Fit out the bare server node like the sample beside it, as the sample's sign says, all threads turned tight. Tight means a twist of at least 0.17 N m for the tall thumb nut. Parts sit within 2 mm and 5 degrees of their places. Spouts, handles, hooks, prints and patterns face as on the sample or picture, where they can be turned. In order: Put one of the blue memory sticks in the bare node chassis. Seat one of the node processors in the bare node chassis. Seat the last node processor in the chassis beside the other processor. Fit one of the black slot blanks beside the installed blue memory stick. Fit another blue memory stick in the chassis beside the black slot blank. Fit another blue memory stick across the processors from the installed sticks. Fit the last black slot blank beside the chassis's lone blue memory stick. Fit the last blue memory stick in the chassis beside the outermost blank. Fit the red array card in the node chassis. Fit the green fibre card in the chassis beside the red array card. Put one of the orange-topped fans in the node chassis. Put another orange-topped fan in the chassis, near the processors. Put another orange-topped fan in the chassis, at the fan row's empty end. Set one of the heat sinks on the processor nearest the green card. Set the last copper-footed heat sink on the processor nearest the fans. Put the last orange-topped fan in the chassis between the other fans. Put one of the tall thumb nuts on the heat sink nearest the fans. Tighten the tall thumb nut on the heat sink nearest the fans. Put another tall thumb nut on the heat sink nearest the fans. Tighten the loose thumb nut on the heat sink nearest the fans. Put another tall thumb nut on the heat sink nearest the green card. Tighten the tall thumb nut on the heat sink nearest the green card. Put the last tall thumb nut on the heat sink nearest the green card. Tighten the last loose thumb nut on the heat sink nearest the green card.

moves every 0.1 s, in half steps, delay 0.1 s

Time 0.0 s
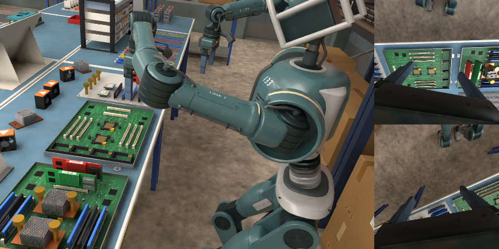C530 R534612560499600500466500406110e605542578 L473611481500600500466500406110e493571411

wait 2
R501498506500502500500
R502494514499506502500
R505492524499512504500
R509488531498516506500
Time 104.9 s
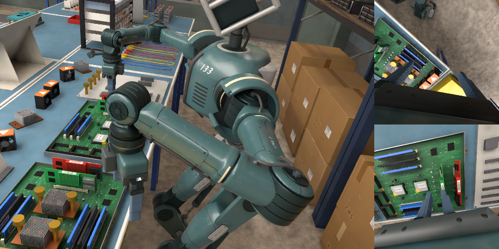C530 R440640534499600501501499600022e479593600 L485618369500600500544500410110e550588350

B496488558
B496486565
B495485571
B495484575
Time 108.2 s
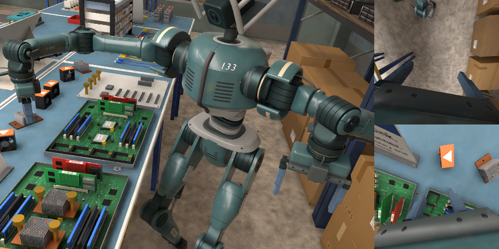C530 R385638471500600500450500587054e415593540 L579618380500600500594500466110e641588413

R413548504500512503500
R443550503500508503500
R470542500
R488528499
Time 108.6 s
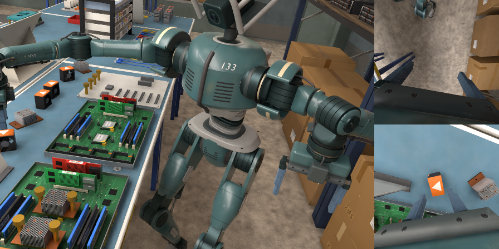C530 R366648472501600501458500591054e415595530 L579618380500600500594500466110e641588413

R498514499499500502500
hold
hold
R504508498
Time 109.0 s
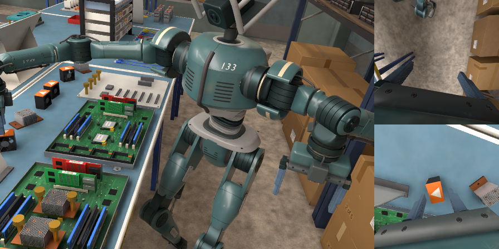C530 R365652472500600500459500591054e415597529 L579618380500600500594500466110e641588413

R507516498
R506522499500500503500
R503524500
R501524498
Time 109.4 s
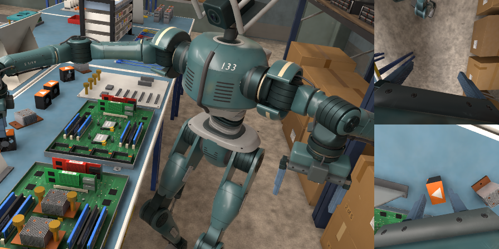C530 R366655472499600500459500591054e415598529 L579618380500600500594500466110e641588413

R501522498
R500518500e500500497
R500510500500500500460
R500504500500500500460
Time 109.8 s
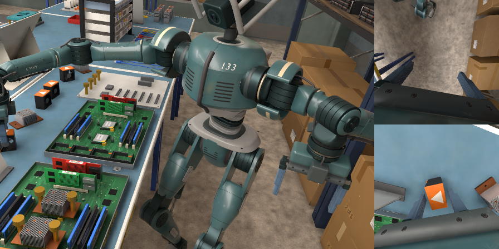C530 R366660472499600500459499591053e415599529 L579618380500600500594500466110e641588413

R500502500500500500460
R499500502500500500460
hold
R500500500
R500498500
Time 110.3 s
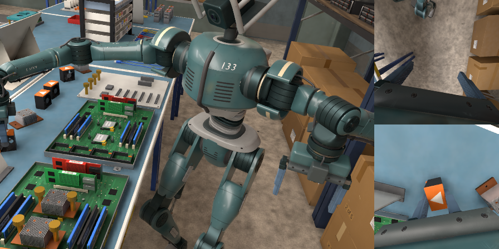C530 R366660472499600500459499591038e415599529 L579618380500600500594500466110e641588413

R500490500
R506478499500496500500
R523464499500482500500
R546454499500466500500
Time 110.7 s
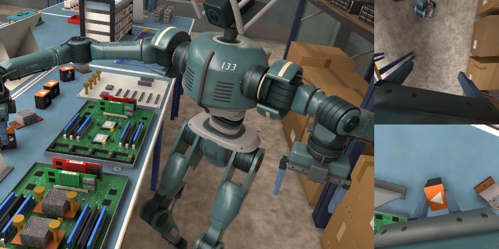C530 R367657472499600500456499590037e415598530 L579618380500600500594500466110e641588413

R572454496498446499500
R592460496500428497500
R605468495501420498500
R612474495501416498500
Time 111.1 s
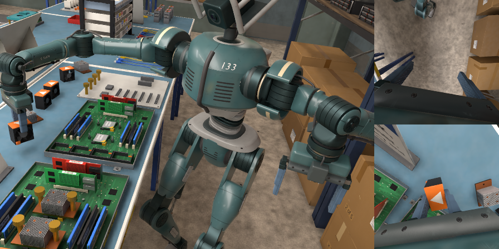C530 R384648471499600500421499562037e415595539 L579618380500600500594500466110e641588413

R617480496500412497500
R617484496500410497500
R615490495500412497500
R615492495501412498500e498492499
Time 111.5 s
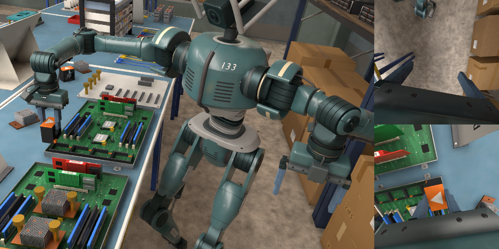C530 R408644470499600499400499500037e416594546 L579618380500600500594500466110e641588413

R617496496501412498500
R617498496500412497500
R614500497500412497500
R614504497501412498500
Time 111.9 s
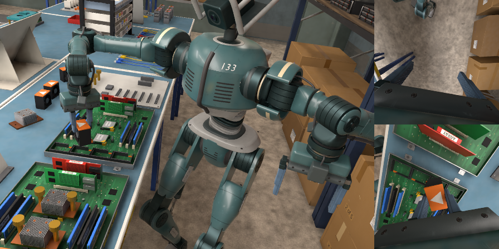C530 R433643469499600499421499438037e415594544 L579618380500600500594500466110e641588413

R611510497501414498500
R604516497500420497500
R584522497500436497500
R564526497500452500500e503510452
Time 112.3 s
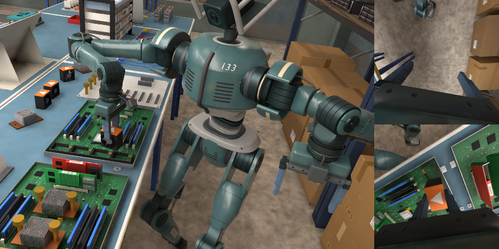C530 R457646469500600500473500404037e415596533 L579618380500600500594500466110e641588413

R537528500500472500500e503508472
R516522499498488499500
R503512500
R500504500
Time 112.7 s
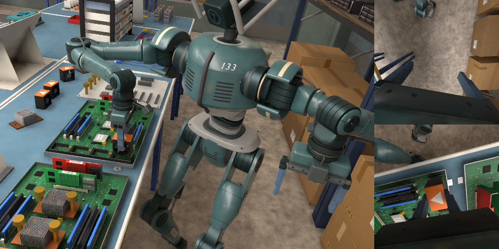C530 R464651468500600500491500400037e415598527 L579618380500600500594500466110e641588413

hold
hold
R500504497502500501500
R498508496
R498508496
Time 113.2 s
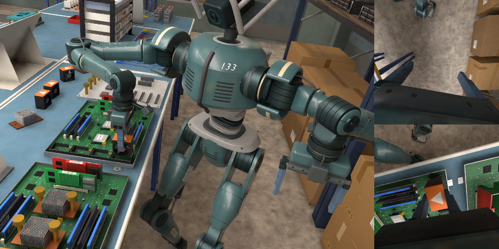C530 R464652468500600500491500400037e415599526 L579618380500600500594500466110e641588413

R500508497499500502500
R501512498
R501514498
R500512500
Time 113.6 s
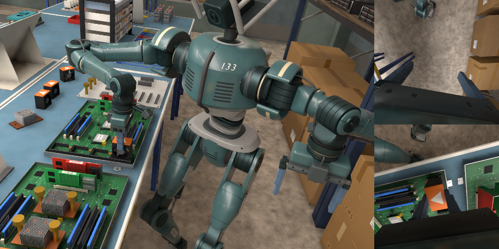C530 R463655468499600500491500400037e415600525 L579618380500600500594500466110e641588413

R500512500
R500514500
R500514500
hold
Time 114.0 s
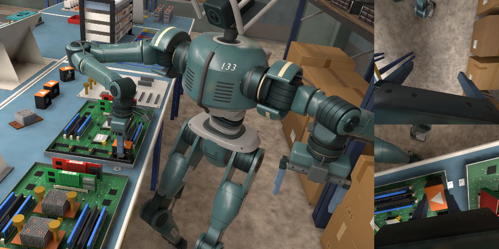C530 R463657467499600500491500400037e416601526 L579618380500600500594500466110e641588413

hold
hold
R500512500
R500518500
R500524500
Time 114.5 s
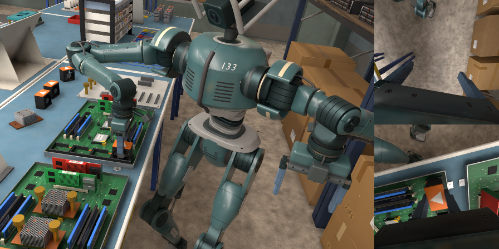C530 R463658467499600499491499400037e416601526 L579618380500600500594500466110e641588413

R499530502
R499532502
R500532500
hold
hold
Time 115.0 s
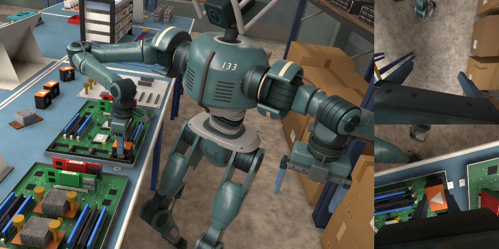C530 R463658468499600499491499400037e416602526 L580618380500600500594500466110e641588413

R500524500
R500514500
R500504500
R500496500
R500494500
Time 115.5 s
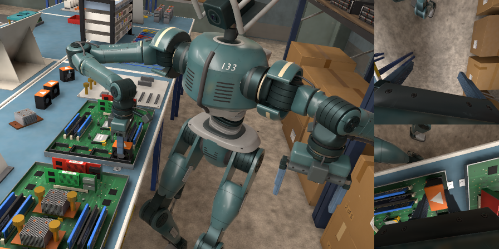C530 R463658468499600499491499400037e416602526 L579618380500600500594500466110e641588413

hold
hold
hold
R500494500503500500513
hold
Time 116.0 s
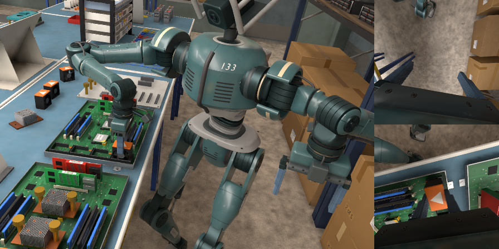C530 R463658468499600499491499400037e416602526 L579618380500600500594500466110e641588413

hold
R500502500500500500500
R500500500
R500492500
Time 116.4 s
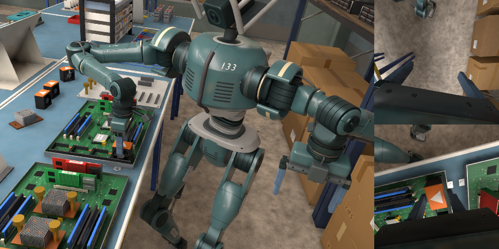C530 R463657467499600500491500400050e416601525 L579618380500600500594500466110e641588413

R499478502
R494462508500504500500
R483452520500508500504
R457456545500520500500
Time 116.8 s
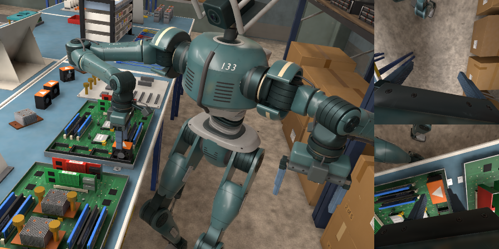C530 R462649470499600500488499401054e415598529 L579618380500600500594500466110e641588413

R437466570500532500500
R423476585500540500500
R418484591503542500500
R417490593503542500500
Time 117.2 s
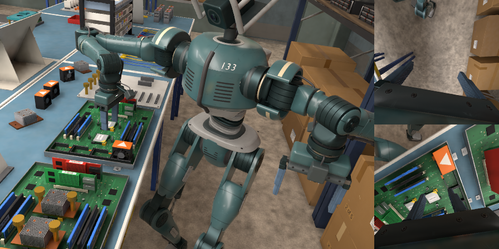C530 R448644485499600500465499406054e416594549 L579618380500600500594500466110e641588413

R417490590502540501500
R416492592502542501500
R416496592500542500500
R416498592500542500500e568490584
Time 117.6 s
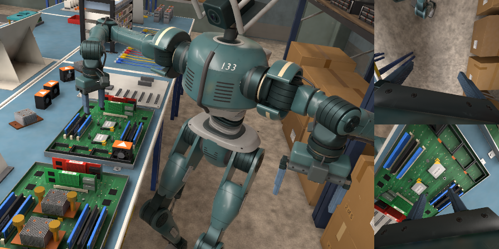C530 R427642508500600500434500425054e432589583 L579618380500600500594500466110e641588413

R416498592502542501500e562498568
R416498592502542501500e552498548
R414500594502542501500e544496537
R414502594500542503500e538498530
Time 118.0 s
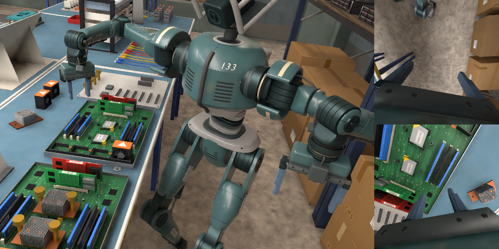C530 R411641526500600500416500446054e442588593 L579618380500600500594500466110e641588413

R417504593502540501500
R416506592502540501500
R413508592502542501500
R414508594500542503500e497500498
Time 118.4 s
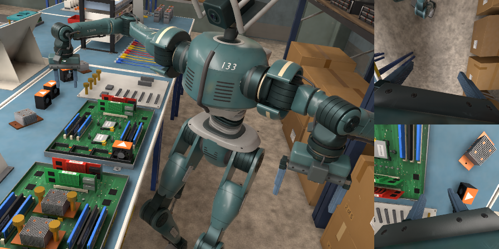C530 R393642546501600500403501475054e448587597 L579618380500600500594500466110e641588413

R416510592500542503500e489504492
R418516589502540501500e477504483
R423520582502536501500e469506478
R436524567502530501500
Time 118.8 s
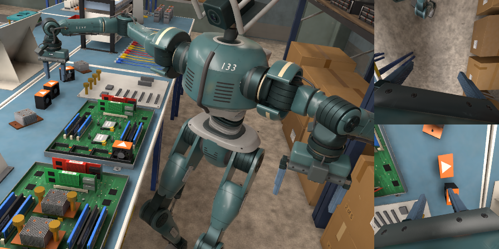C530 R375645567501600500400501506054e446588595 L579618380500600500594500466110e641588413

R452526549502522501500
R471524526502514501500
R487522508
R496514499
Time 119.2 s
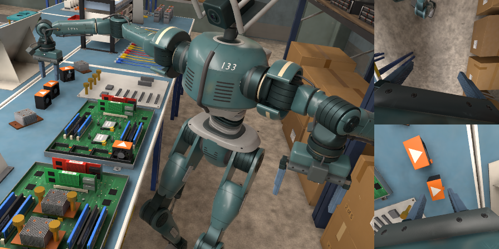C530 R366651576501600500402501521054e440589590 L579618380500600500594500466110e641588413

hold
hold
hold
R503506500499500502500
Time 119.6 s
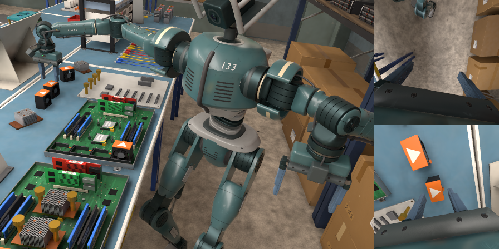C530 R366652576500600500402500521054e439589590 L579618380500600500594500466110e641588413

R504514501
R504522501499498502500
R503526500
R501526498
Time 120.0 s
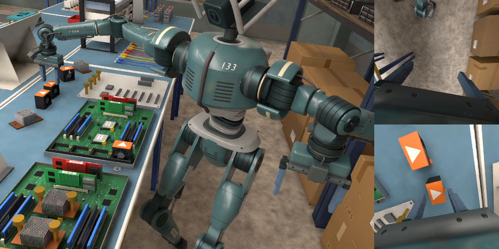C530 R367655576499600500402499520054e440589591 L579618380500600500594500466110e641588413

R500522500
R500516500
R500512500500500500460
R500506500500500500460
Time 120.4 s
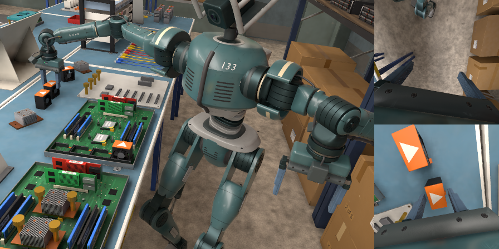C530 R367660576499600500402499520054e440589590 L579618380500600500594500466110e641588413

R500502500500500500460
R500500500500500500460
R500500500500500500462
hold
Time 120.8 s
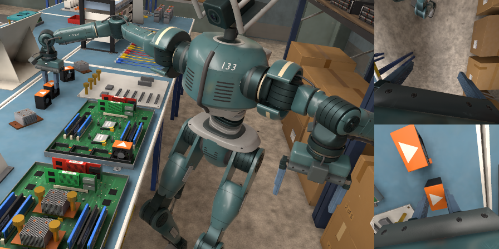C530 R367660576499600500402499520038e440589590 L579618380500600500594500466110e641588413

R500498500
R500490500
R500476500
R500454500
R504432495e507500508
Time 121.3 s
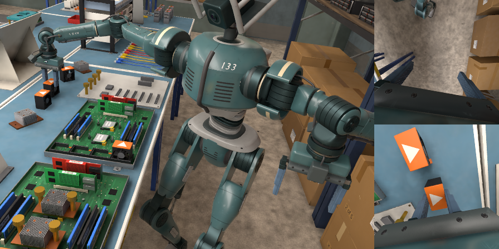C530 R367656576499600500402499520037e440589591 L579618380500600500594500466110e641588413

R516418475500510500500e512500511
R529414450500520500500e512496511
R545428421501530498500e513496509
R556450402498538499500e508496506
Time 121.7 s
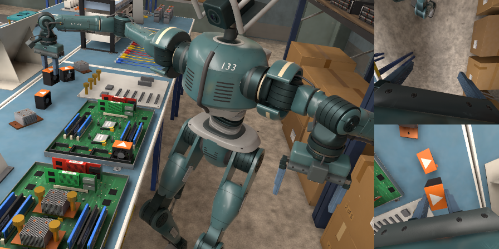C530 R371639568499600500405499530037e443588593 L579618380500600500594500466110e641588413

R561466393498542499500
R566476390500544497500
R566484385500546497500e482506487
R566490385498546499500e474508478
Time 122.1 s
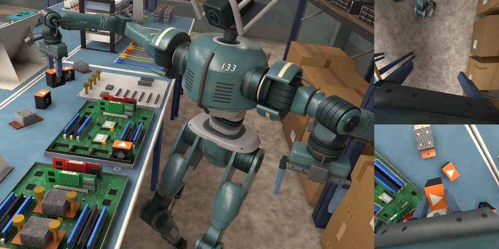C530 R387631542499600501422499562037e442588592 L579618380500600500594500466110e641588413

R566496385498544499500e467506471
R568502386500546497500
R566506385500546497500
R566510385498546499500
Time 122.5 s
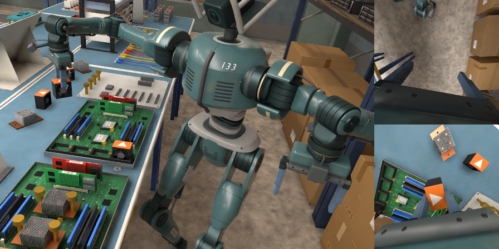C530 R399631520499600501444499583037e436589587 L579618380500600500594500466110e641588413

R567514388498546499500
R566518390498546499500
R565524391498544499500
R562532394498544499500
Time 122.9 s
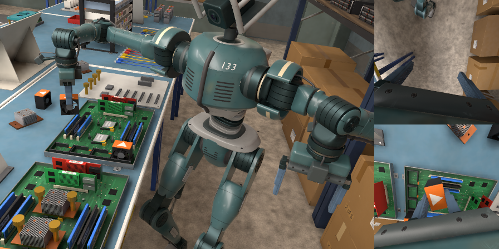C530 R414634496499600501475499597037e425590572 L579618380500600500594500466110e641588413

R559542399498542499500
R552550412500538500500
R540554435500528500500e483516431
R525554459498518499500
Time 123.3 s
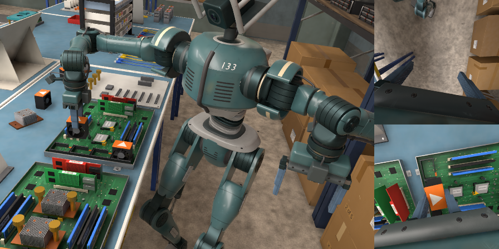C530 R426644475499600500503500600037e417595551 L579618380500600500594500466110e641588413

R511542481
R504530495500502500500
hold
R500502500
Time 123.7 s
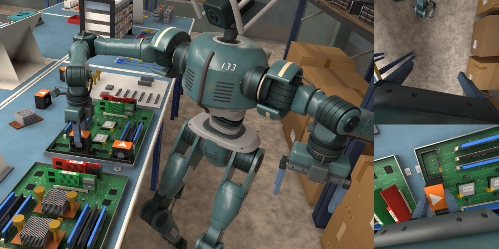C530 R428653471500600500509500600037e416598545 L579618380500600500594500466110e641588413

hold
R500500500
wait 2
R500504503498500499500
R500508503
R502512501
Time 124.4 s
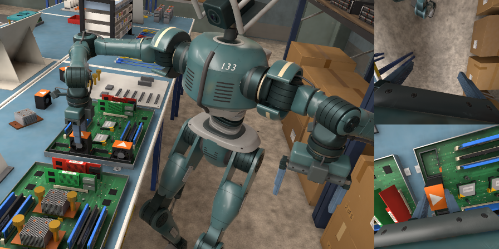C530 R429653471500600499509501600037e416598546 L579618380500600500594500466110e641588413

R500514500
R500514500
R500514500
R500512500
